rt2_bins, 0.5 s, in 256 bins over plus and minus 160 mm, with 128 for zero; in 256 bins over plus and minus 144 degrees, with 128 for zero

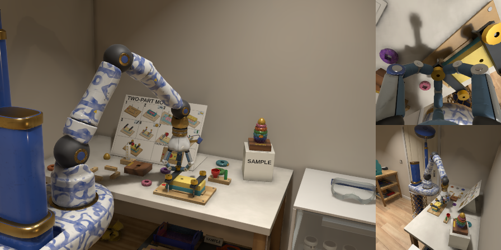R 442 -209 67, 0 1 -100, -95 -32 0, 22, tips 0 -20 131, 17 9 132, -16 9 132. Base. Camera -926 -797 708, 89 36 -29, 39 -92 4

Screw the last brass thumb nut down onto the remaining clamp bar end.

0 128 128 128 128 128 101 243 128 128 128 129 128 129 126 128 129 128 128 128
